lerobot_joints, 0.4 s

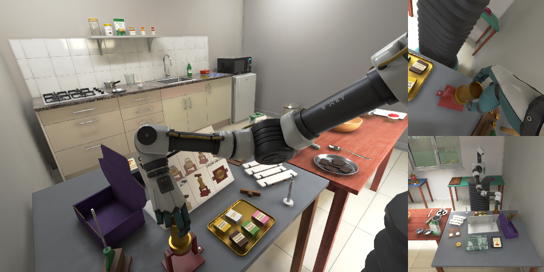R joints 23 40 75 74 -112 -101, 398 -416 168, 1 0 -100, -20 98 0, 54, tips 15 12 124, 24 81 125, 7 81 126, -10 41 66, -21 39 60. Torso joints 456. Base. Camera 431 -17 594, -26 -87 -41, -95 31 -5
{"j1.pos": 23.4, "j2.pos": 39.6, "j3.pos": 74.7, "j4.pos": 73.7, "j5.pos": -111.7, "j6.pos": -100.9, "grip.pos": 56, "thumb_x.pos": 14.7, "thumb_y.pos": 12.4, "thumb_z.pos": 124.2, "index_x.pos": 23.9, "index_y.pos": 80.8, "index_z.pos": 125.4, "middle_x.pos": 6.7, "middle_y.pos": 81.0, "middle_z.pos": 125.7, "ring_x.pos": -10.2, "ring_y.pos": 40.5, "ring_z.pos": 65.8, "little_x.pos": -21.2, "little_y.pos": 39.2, "little_z.pos": 59.7, "t1.pos": 456.2, "forward.pos": 0.0, "left.pos": 0.0, "turn_left.pos": 0.0}

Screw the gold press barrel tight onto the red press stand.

{"j1.pos": 22.8, "j2.pos": 39.9, "j3.pos": 75.1, "j4.pos": 74.2, "j5.pos": -110.9, "j6.pos": -99.9, "grip.pos": 45, "thumb_x.pos": 14.7, "thumb_y.pos": 17.4, "thumb_z.pos": 124.2, "index_x.pos": 23.9, "index_y.pos": 75.8, "index_z.pos": 125.4, "middle_x.pos": 6.7, "middle_y.pos": 75.0, "middle_z.pos": 125.7, "ring_x.pos": -10.2, "ring_y.pos": 40.6, "ring_z.pos": 65.9, "little_x.pos": -20.8, "little_y.pos": 39.2, "little_z.pos": 59.7, "t1.pos": 456.2, "forward.pos": 0.0, "left.pos": 0.0, "turn_left.pos": 0.0}
